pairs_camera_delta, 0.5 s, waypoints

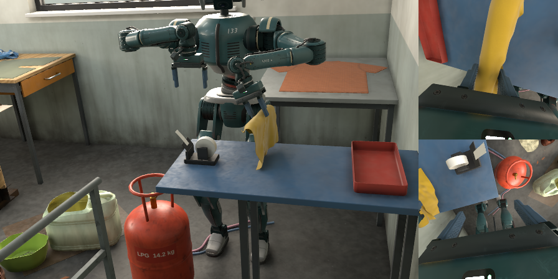R -73 -216 1752, 7 91 40, -94 -7 33, 110. L 191 -91 1676, 44 88 18, -79 28 55, 44. Base. Camera 769, -7 -91 -40

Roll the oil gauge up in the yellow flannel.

R: position x=+0 y=+0 z=+0 | L: position x=+0 y=-1 z=+0 rotation rx=-0.1 ry=+0.0 rz=+0.0 grip=-12 | base forward=+0 left=+0 turn_left=+0.0
